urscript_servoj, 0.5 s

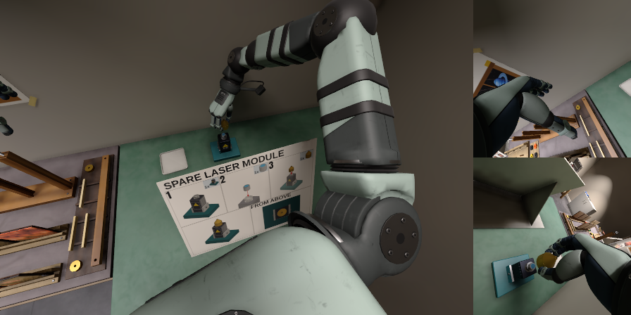R joints 122 26 17 80 -10 -61 -110, 506 -195 170, -1 0 -100, -34 94 0, 22, tips 13 21 104, 20 57 105, 5 55 105, -9 36 47. L joints 168 -14 -21 103 -28 -28 11, 525 213 425, 0 0 -100, -100 0 0, 81, tips 13 10 103, 18 -89 104, 3 -89 105, -11 -90 102. Torso joints 769. Base. Head -29 60. Camera 114 -32 685, 43 -24 -87, -48 -88 0
servoj([2.1235, 0.4458, 0.2896, 1.4043, -0.1677, -1.0636, -1.9241]) # right
rq_move(185) # right
set_thumb([0.013, 0.021, 0.104]) # right
set_index([0.020, 0.057, 0.105]) # right
set_middle([0.005, 0.055, 0.105]) # right
set_ring([-0.009, 0.036, 0.047]) # right
servoj([2.9375, -0.2499, -0.3615, 1.8012, -0.4944, -0.4945, 0.1852]) # left
rq_move(0) # left
set_thumb([0.013, 0.010, 0.103]) # left
set_index([0.018, -0.089, 0.104]) # left
set_middle([0.003, -0.089, 0.105]) # left
set_ring([-0.011, -0.090, 0.102]) # left
set_torso([0.769])
set_base([0.000, 0.000, 0.0000])
set_head([-0.4983, 1.0514])

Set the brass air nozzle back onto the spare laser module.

servoj([2.0790, 0.4079, 0.2922, 1.3535, -0.1911, -1.1051, -1.9620]) # right
rq_move(232) # right
set_thumb([0.014, 0.038, 0.099]) # right
set_index([0.019, 0.048, 0.103]) # right
set_middle([0.005, 0.047, 0.102]) # right
set_ring([-0.008, 0.036, 0.047]) # right
set_base([0.000, 0.000, 0.0001])
